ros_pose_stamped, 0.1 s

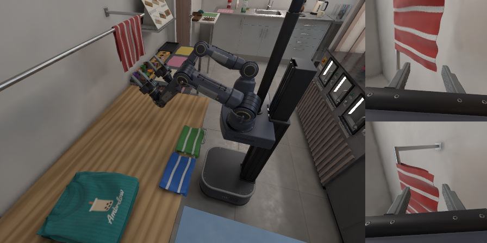R 711 -119 1149, 67 -1 74, 74 -1 -67, 60. L 714 106 1149, 67 0 74, 74 0 -67, 60. Base. Camera 180 915 1650, 21 -69 -69, -96 -29 0
right_pose: {position: {x: 0.7115, y: -0.1193, z: 1.1493}, orientation: {x: -0.252, y: 0.255, z: -0.663, w: 0.657}}
right_gripper: {position: 0.0604}
left_pose: {position: {x: 0.7143, y: 0.1061, z: 1.1494}, orientation: {x: -0.255, y: 0.254, z: -0.661, w: 0.658}}
left_gripper: {position: 0.0600}
base: {forward: 0.0000, left: 0.0000, turn_left: 0.000}

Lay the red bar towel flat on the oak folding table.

right_pose: {position: {x: 0.7138, y: -0.1187, z: 1.1515}, orientation: {x: -0.252, y: 0.255, z: -0.663, w: 0.657}}
left_pose: {position: {x: 0.7167, y: 0.1067, z: 1.1511}, orientation: {x: -0.255, y: 0.254, z: -0.661, w: 0.658}}
base: {forward: 0.0001, left: -0.0001, turn_left: 0.000}
